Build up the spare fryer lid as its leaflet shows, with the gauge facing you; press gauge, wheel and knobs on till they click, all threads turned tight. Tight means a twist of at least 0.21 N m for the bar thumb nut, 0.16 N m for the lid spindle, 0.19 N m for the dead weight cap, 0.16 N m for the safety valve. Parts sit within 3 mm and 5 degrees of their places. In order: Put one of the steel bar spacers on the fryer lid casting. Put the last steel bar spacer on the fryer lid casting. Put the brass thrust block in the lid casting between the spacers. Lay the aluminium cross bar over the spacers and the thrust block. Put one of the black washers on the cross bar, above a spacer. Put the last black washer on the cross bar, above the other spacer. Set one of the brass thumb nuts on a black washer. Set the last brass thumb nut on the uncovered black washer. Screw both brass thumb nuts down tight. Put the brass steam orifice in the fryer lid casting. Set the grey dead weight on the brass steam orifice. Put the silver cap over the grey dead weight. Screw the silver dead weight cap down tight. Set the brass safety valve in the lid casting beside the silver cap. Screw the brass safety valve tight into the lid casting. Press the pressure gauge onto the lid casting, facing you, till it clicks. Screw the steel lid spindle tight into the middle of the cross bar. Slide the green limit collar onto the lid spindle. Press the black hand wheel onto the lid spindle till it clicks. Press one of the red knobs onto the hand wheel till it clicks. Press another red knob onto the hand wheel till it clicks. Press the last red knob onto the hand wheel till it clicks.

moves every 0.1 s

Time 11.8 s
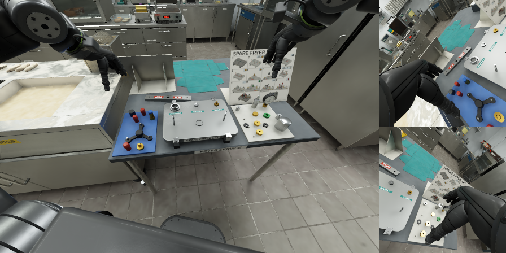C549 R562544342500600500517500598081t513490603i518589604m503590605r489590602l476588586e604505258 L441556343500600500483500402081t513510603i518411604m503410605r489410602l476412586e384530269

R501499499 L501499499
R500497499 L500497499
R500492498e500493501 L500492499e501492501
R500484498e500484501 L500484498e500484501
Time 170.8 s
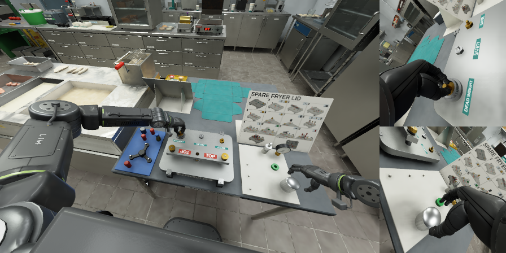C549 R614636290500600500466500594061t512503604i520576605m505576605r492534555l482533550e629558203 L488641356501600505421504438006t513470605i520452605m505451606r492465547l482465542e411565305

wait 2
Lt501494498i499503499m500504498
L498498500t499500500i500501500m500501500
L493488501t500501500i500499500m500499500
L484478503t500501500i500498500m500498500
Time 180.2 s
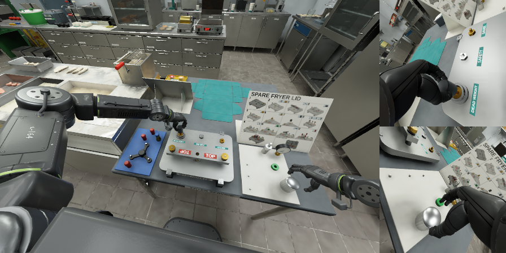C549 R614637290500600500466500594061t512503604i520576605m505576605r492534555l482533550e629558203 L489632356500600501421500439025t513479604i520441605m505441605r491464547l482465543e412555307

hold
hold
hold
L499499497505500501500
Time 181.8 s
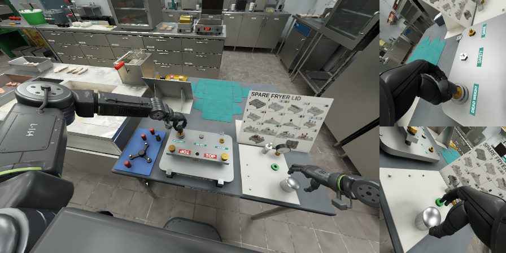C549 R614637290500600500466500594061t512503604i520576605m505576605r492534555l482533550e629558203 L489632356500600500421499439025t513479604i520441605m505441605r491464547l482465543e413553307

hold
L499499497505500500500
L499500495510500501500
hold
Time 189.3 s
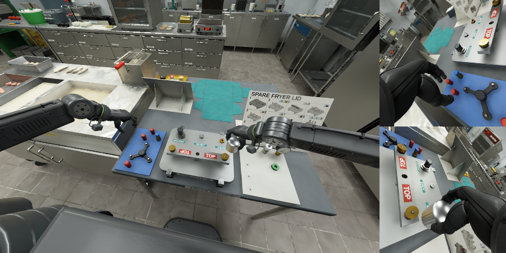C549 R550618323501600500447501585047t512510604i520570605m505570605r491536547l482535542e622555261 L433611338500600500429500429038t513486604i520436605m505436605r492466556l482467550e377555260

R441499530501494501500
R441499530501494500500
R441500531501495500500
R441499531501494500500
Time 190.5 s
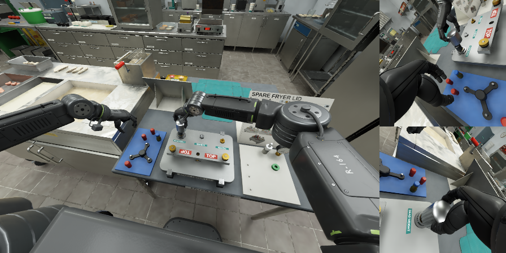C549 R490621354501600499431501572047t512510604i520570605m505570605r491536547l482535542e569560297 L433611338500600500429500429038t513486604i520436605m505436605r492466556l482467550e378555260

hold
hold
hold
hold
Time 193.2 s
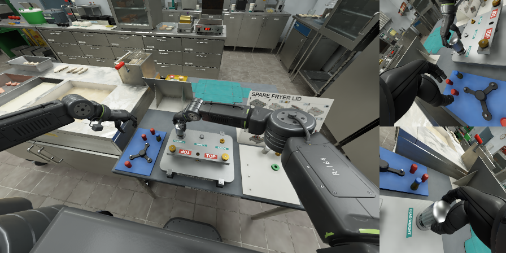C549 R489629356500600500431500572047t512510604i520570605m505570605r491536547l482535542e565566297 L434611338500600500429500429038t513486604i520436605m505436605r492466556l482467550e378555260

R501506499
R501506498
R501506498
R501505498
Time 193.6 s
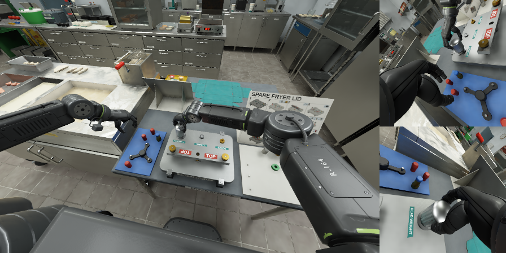C549 R489632356500600500431500572047t512510604i520570605m505570605r491536547l482535542e565567297 L434611338500600500429500429038t513486604i520436605m505436605r492466556l482467550e378555260

R501505498m500490499
R501505499
R501505499
R500505499
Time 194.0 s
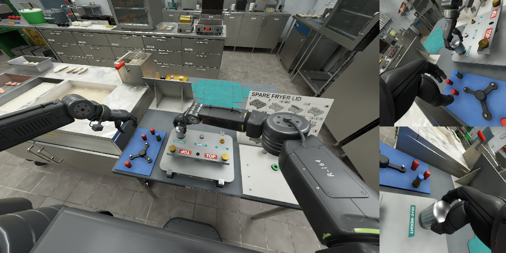C549 R489634356500600500431500572047t512510604i520570605m505570606r491536547l482535542e564569297 L434611338500600500429500429038t513486604i520436605m505436605r492466556l482467550e378555260

R500504498
hold
hold
hold
Rt501511499i499494500m500494500 L507491501500498500500t500506500i500494500m500494500
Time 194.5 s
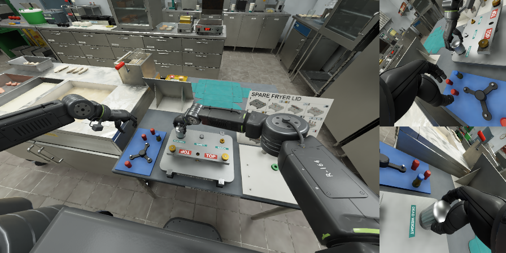C549 R489635356500600500431500572047t512510604i520570605m505570606r491536547l482535542e564569297 L434611338500600500429500429038t513486604i520436605m505436605r492466556l482467550e378555260

Rt500501500i500501500m500500501 L513485503500495500500t500511500i500489500m500488500
Rt500499500m500501500 L518486505500489500500i500489500
R501498498t500499500i500502500m500502500 L520494505500483500500i500494500
R502484498t500498500i500502500m500502499 L524501506500480500500t500503500
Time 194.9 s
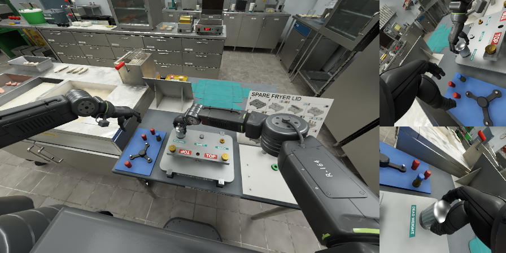C549 R489635356500600500431500572051t512508604i520572605m505572606r491536547l482535542e564569297 L438608340500600499438499422059t512496605i520424605m505424605r492466556l482467550e379553263

R505469498t500497500i500503500m500502500 L527503506500478500500
R516460496500501500500t500494500i500505500m500505500r500500502l500500501e520475501 L530504507501478500500
R529463494500503500500i500503500m500503500r500499503l500499504e530474498 L531504507501478500500
R542474491500507500500t500497500i500501500m500501499r500498506l500499503e540479493 L531505508501478500500
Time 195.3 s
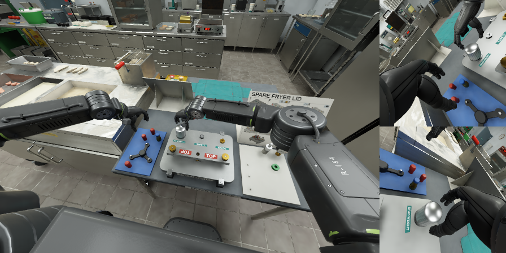C549 R492625355500600501431500572059t512504605i520576606m505576606r491536548l482535543e571562297 L447609342500600499457499410061t512498605i520424605m505424605r492466556l482467550e383551273

R552488489499512500500r500500504l501499505e545487488 L530504508500478500500
R559497488499514500500r500500502e549493483 L530505508500477500500
R563501487499514500500r500500502l501499503e549495480 L530505508501477500500
R565502487499513500500 L530505508501478500500e532494539
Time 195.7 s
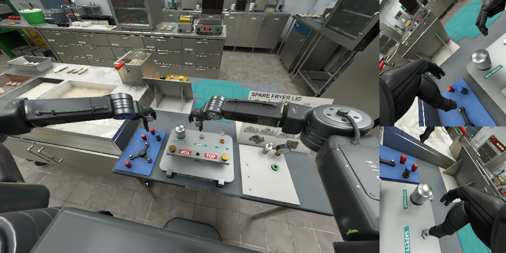C549 R509621352500600501441499581061t512503604i520576605m505576605r492535552l482533548e587559292 L456611345500600499483499401061t512498605i520424605m505424605r492466556l482467550e390549286

R565503487500513500500r500500502l500500501 L530504508501478500500
R566503487499513500500l500500501 L529504508501478500500
R566503487499513500500r500500501 L529505508500478500500
R566503487499513499500e538498468 L530506508500478500500e545496534
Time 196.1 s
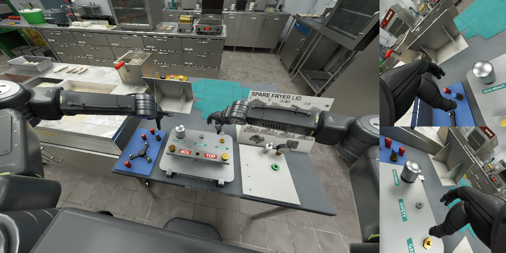C549 R534621348499600501457499590061t512503604i520576605m505576605r492534555l482533550e603558282 L468613349500600500513500401061t512498605i520424605m505424605r492466556l482467550e402547299

R565503487500513499500r500499501e535497467 L530506508500478500500e549491532
R565503487500513499500 L529505507501478500500e550488528
R564503486500513500500 L528505507501478500500e551488524
R564503486499513500500 L525505506500478500500e551488520
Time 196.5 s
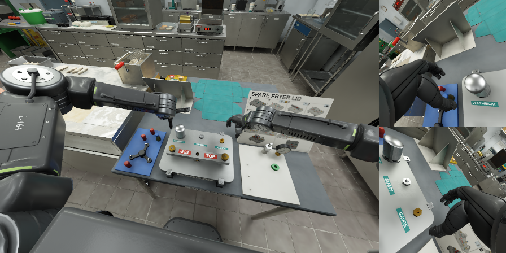C549 R557623344500600501471499596061t512503604i520576605m505576605r492533556l482533550e615557270 L477616352500600499539499408061t512498605i520424605m505424605r492466556l482467550e419544309

R564502487499513500500 L522506506500478500500e551485516
R564502488499513500500 L520509505500480500500e549491513
R563502488500513500500 L519515505501483500500e545496510
R563503487500512499500 L516525504e540502508
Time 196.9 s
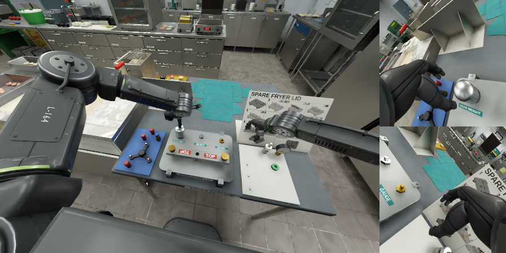C549 R579624340499600500487500599061t512503604i520576605m505576605r492533556l482533550e623557257 L485619355500600499561499421061t512498605i520424605m505424605r492466556l482467550e435540314

R563502487500512499500 L512534503500495500500e536505506
R562502488500513499500 L506538502500499500500e527512505
R562502488500513500500 L502536500e518517504
R562502488500513499500 L499525499
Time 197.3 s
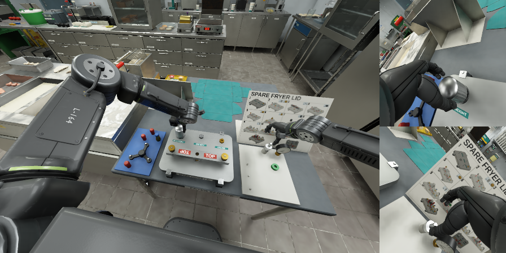C549 R602625336500600500502500600061t512503604i520576605m505576605r492533556l482533550e628557246 L488631356500600499564499423061t512498605i520424605m505424605r492466556l482467550e445543316

R560503488500512499500
R550507489500511499500
R538511492500508500500
R521509495
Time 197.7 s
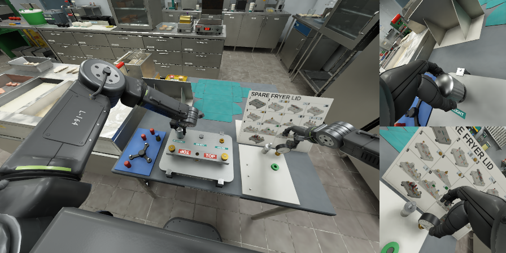C549 R620628333500600500515500599061t512503604i520576605m505576605r492533556l482533550e629557240 L488635356500600500564500423061t512498605i520424605m505424605r492466556l482467550e446545317

R509505498
hold
hold
hold
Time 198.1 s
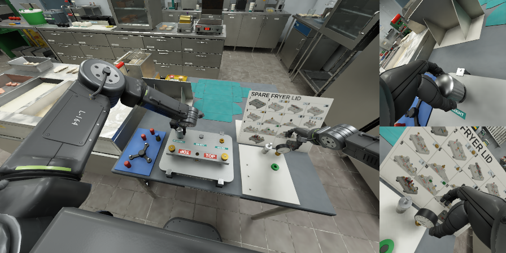C549 R623629333500600500516500599061t512503604i520576605m505576605r492533556l482533550e630558240 L488635356500600500564500423061t512498605i520424605m505424605r492466556l482467550e446545316

hold
hold
R497498499
R496498500 L498500500
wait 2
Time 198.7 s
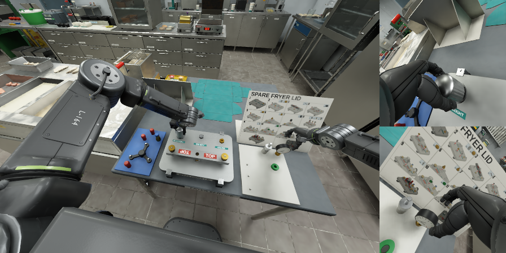C549 R623629333500600500516500599061t512503604i520576605m505576605r492533556l482533550e629558240 L488635356500600500564500423061t512498605i520424605m505424605r492466556l482467550e446545316

hold
L499499499500502500500t500498500i500502500m500502500
L500499499500505500500t500493500i500508500m500507500
L500499499500507500500t500488500i500512500m500512500
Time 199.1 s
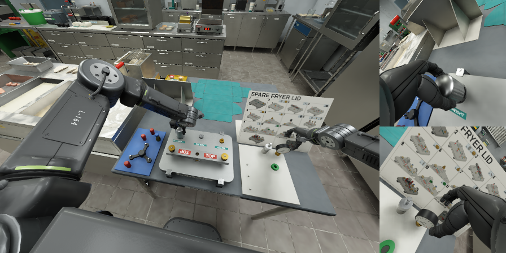C549 R622629333500600500516500599061t512503604i520576605m505576605r492533556l482533550e629558240 L488635356500600499562500422057t512496605i520427605m505426605r492466556l482467550e446545316

L500499499500507500500t500497500i500503500m500505500
L499499498500507500500t501491500i499504500m500503500r500500499
L499499498500507500500t501476496i499511499m500509498r500500497l500500498
L499499498500507500500t502463490i498519497m500516495
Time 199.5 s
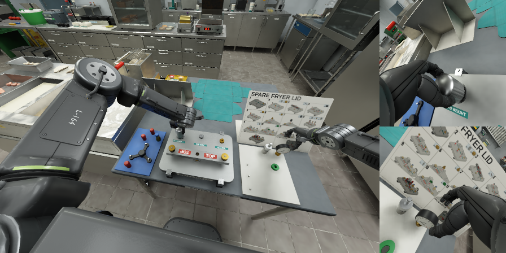C549 R623629333500600500516500599061t512503604i520576605m505576605r492533556l482533550e630558240 L488635356500600500555500417048t513491605i520430605m505430605r492466555l482467549e444544316

L499500499500510500500m500517495l501500498
L499500499500524499500t502463489i498523496m500520495r500500498l501499498e480503498
L499500499500541499500r500500498e457510494
L499500499500553499500i498522496r500500498l500500498e444520490
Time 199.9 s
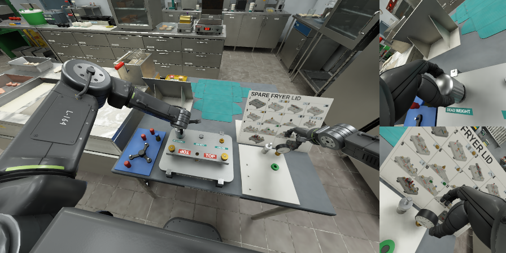C549 R622629333500600500516500599061t512503604i520576605m505576605r492533556l482533550e629558240 L488635356500600499525499403046t512489605i520431605m504431605r492466552l482466546e438545315

L498500499500557500500e439526485
L498500499501557500500t503463488m500520494r500500498l500500498e449520484
L498500499501557499500e460514485
L498500498500557499500e476499489
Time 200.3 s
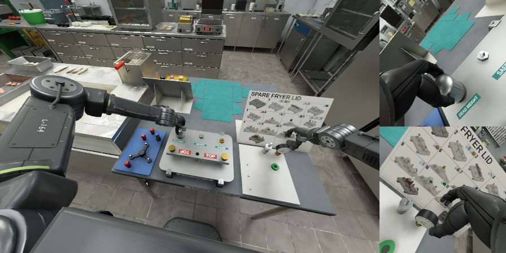C549 R623629333500600500516500599061t512503604i520576605m505576605r492533556l482533550e630558240 L489635356499600499457499410046t512489605i520431605m504431605r492466550l482466544e420552310

L499500498500555499500r500499498l500499498e493487496
L499499500501539499500
L499499500501520498500
L499499500
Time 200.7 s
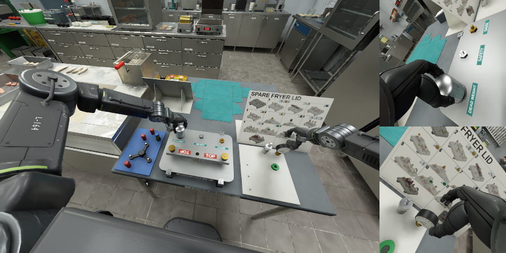C549 R623629333500600500516500599061t512503604i520576605m505576605r492533556l482533550e630558240 L488634356500600500423500436046t512489605i520431605m504431605r492466548l482465543e418547309

Lm501519495r500499499
hold
Lt502469492i498517497m501516496
Lt500488499i499507500m500506499e499504500
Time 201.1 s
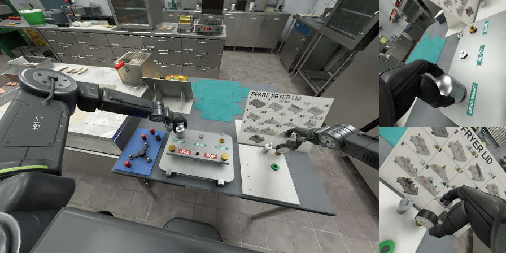C549 R623629333500600500516500599061t512503604i520576605m505576605r492533556l482533550e630558240 L488635356500600500423500436046t512490605i520431605m504431605r492465547l482465543e418547309

L499498499t500501500i500499500m499500500r500501501
Lt500501500m499499500
L499499499500500501500t500501500i500498500m500498500
L500500500496500506500t500501500i500498500m500498500e511499505
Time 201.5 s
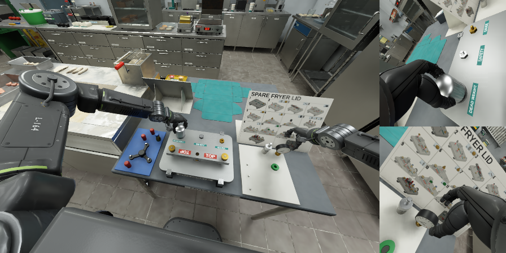C549 R623629333500600500516500599061t512503604i520576605m505576605r492533556l482533550e630558240 L488634356500600500423500436051t513493605i520429606m504429605r492466548l482465543e418548309

L501501501491500511500t500504500i500495500m500495500l500500501e519498508
L503502502487500516500t500508500i499491500m501492500r500500503l501502502e526504511
L504502502486500517500t500506500i499494500m501495500r500501503l500502504
L507500503489500512500t500502500i500499500m501499500r500500506l500501503e523512509
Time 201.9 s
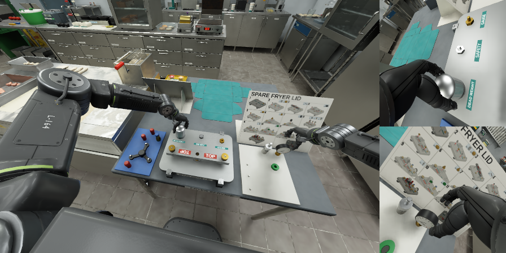C549 R623629333500600500516500599061t512503604i520576605m505576605r492533556l482533550e630558240 L489635357482597485426476438065t513499605i520421606m505422605r492466551l482467546e425548312

L508499505i500503500l500500502e516512506
L504499508l500499503e508512503
L498499511t500496500r500500502
L497499514t500493500l500500501
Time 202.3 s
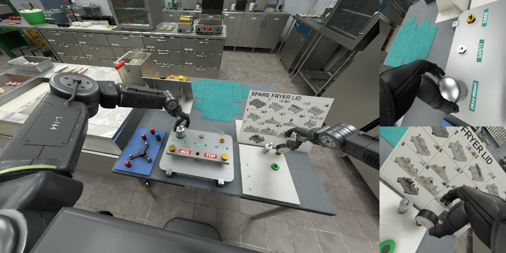C549 R623628333500600500516500599061t512503604i520576605m505576605r492533556l482533550e630558240 L490635360479596481426472439068t514504604i520424606m505423605r492466555l482466549e429551314

L498499515t499491501l500501502
L502499516t499490501
L505499515t501489501
L509500513t503488501
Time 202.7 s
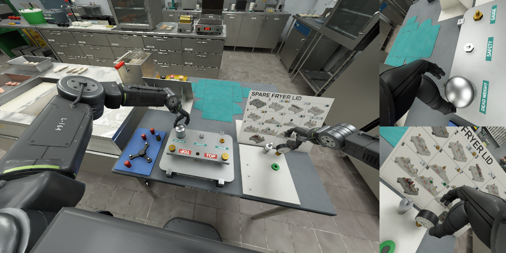C549 R623628333500600500516500599061t512503604i520576605m505576605r492533556l482533550e630558240 L490635365479596481426472439066t508502604i520424606m505423605r492466555l482467550e431554314

L512499511t505487501
L514499507
L515500504t508491501
L516500500t509494501
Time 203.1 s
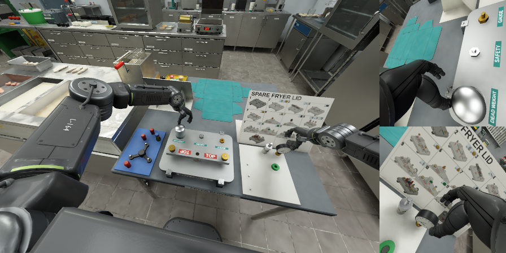C549 R623628333500600500516500599061t512503604i520576605m505576605r492533556l482533550e630558239 L495635368479596481426472439055t508491604i520424606m505423605r492466555l482467550e436555315

L516500497t510498500
L515499494t510501500
L513499491t509505500
L510499488t507508500
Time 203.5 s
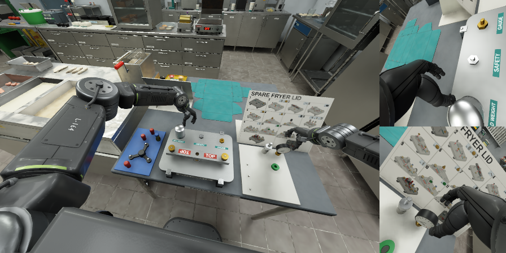C549 R622628333500600500516500599061t512503604i520576605m505576605r492533556l482533550e629558239 L500635366479596482426472439053t517489604i520424606m505423605r492466555l482467550e439556316

L507500486t503509500e504494501
L504500484t501509500
L501500484t499510500
L497500483t498511500
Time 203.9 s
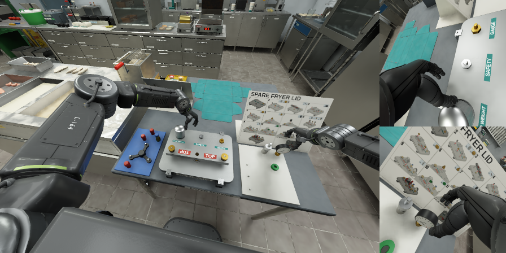C549 R622629333500600500516500599061t512503604i520576605m505576605r492533556l482533550e629558239 L502636361479596482426472438056t518492605i520424606m505423605r492466555l482467550e439554316

L493499484t497512499
L489499485t495511499
L487499488t494510499
L485500491t492509499
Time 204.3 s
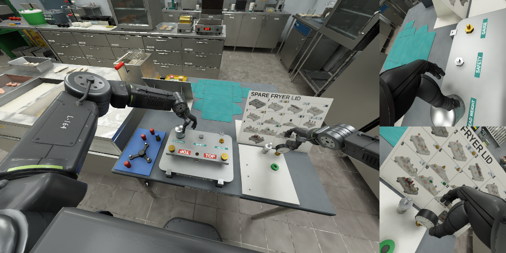C549 R622629333500600500516500599061t512503604i520576605m505576605r492533556l482533550e629558240 L499636357479596482426472438065t518501605i520424606m505423605r492466555l482467550e435552315

L483500494t492506499
L482500498t491502499
L482499501t491499499
L483499505t492496500
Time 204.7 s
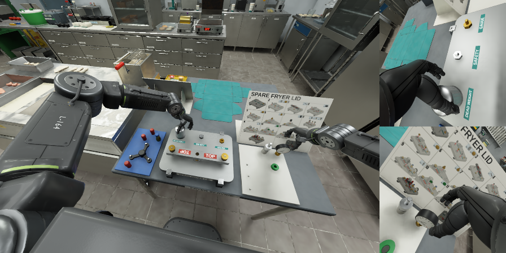C549 R622629333500600500516500599061t512503604i520576605m505576605r492533556l482533550e629558240 L495636356479596482426472438070t514506604i520424606m505423605r492466555l482467550e431551314

L485500507t493494500
L487500511t494493500e499502500
L490500513t495492500
L493500515t497491500
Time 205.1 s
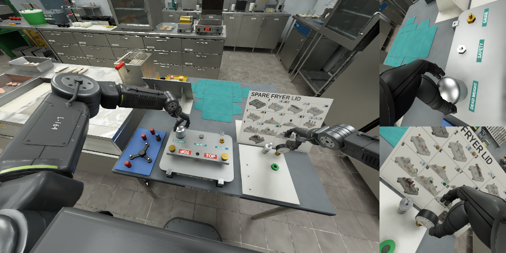C549 R623629333500600500516500599061t512503604i520576605m505576605r492533556l482533550e630558240 L490636360479596482426472438067t509503604i520424606m505423605r492466555l482467550e429552314

L497500516t498491500
L502500515t501491500
L505500514t503492500
L509499512t505493501
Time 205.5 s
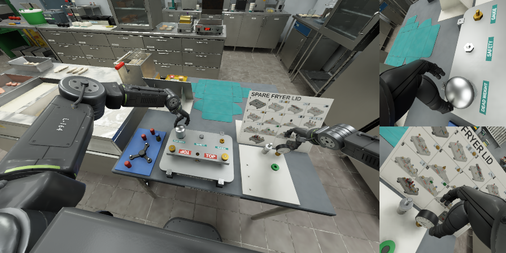C549 R623629333500600500516500599061t512503604i520576605m505576605r492533556l482533550e630558240 L490636364479596481426472439062t505498603i520424606m505423605r492466555l482467550e431554314

L511499511t507494501
L514499508t508495501
L515500505t509496501
L515500501t510497501
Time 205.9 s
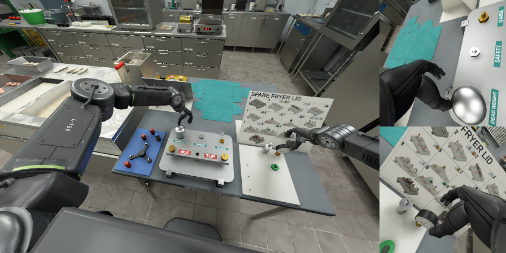C549 R623629333500600500516500599061t512503604i520576605m505576605r492533556l482533550e630558239 L495636368479596481426472439057t507493604i520424606m505423605r492466555l482467550e436556315

L515500497t510499501
L515499493t511501501
L513500490t512503501
L511500487t512506501
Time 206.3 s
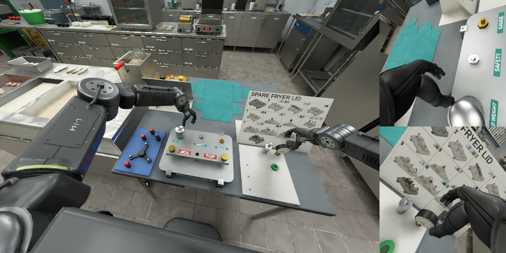C549 R622629332500600500516500599061t512503604i520576605m505576605r492533556l482533550e629558239 L500636366479596482426472439053t515489605i520424606m505423605r492466555l482467550e439556316

L507501485t509508500
L504500484t505509499e500492501
L500500483t501509499
L497500483t498510499
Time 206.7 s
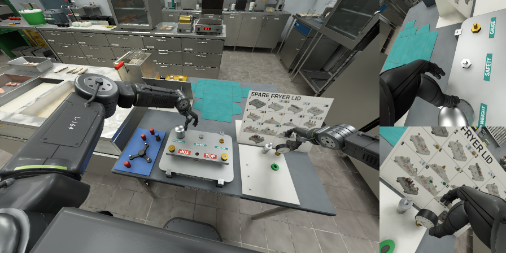C549 R622629333500600500516500599061t512503604i520576605m505576605r492533556l482533550e629558239 L502636362479596482426472438058t521494605i520424606m505423605r492466555l482467550e439553316

L494499484t496509499
L491499486t494508499
L488499488t493507499
L490499492t492504500
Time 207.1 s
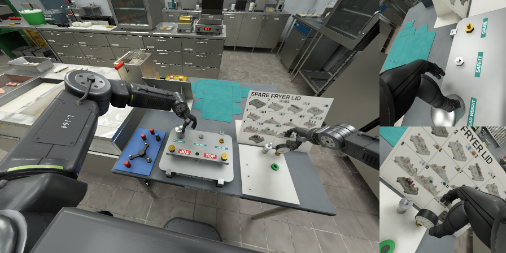C549 R622629333500600500516500599061t512503604i520576605m505576605r492533556l482533550e629558240 L500636357479596482426473438065t519501604i520424606m505423605r492466555l482467550e436551315

Lt492502500
Lt492500500
Lt492498499
Lt491498499
L497500500t491497499
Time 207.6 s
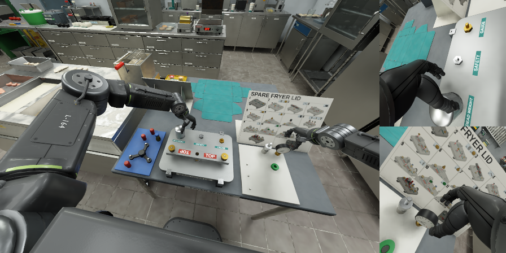C549 R622629333500600500516500599061t512503604i520576605m505576605r492533556l482533550e629558240 L499636356479596482427472438066t516502604i520424606m505423605r492466555l482467550e434550315

L493500499t490496500
L488500499
L484500500t490496500
L482500502t489496499
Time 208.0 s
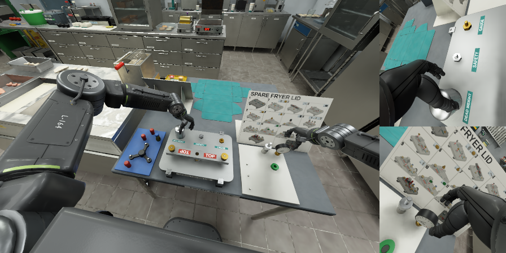C549 R622629333500600500516500599061t512503604i520576605m505576605r492533556l482533550e629558240 L495636356479596482427472438065t515501604i520424606m505423605r492466555l482467550e432550315

L482500506t488495499
L484500509t489493500
L487500513t489492500
L491500514t492490500
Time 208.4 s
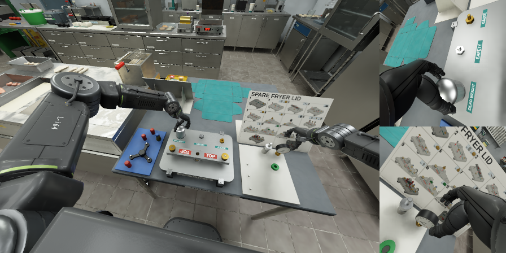C549 R623629333500600500516500599061t512503604i520576605m505576605r492533556l482533550e630558240 L491636358479596482427472438067t508503604i520424606m505423605r492466555l482467550e429551314

L495500515t496489500
L498499515t501489501
L501499515t503490501
L504499514t506491501e515505505
